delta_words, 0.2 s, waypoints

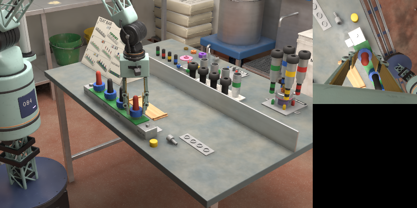R -93 841 1534, 0 100 0, -100 0 -6, 55. Base. Camera 939, 0 47 88, 100 0 0

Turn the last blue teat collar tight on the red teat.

R right 0 cw 20 close 4 B500500500
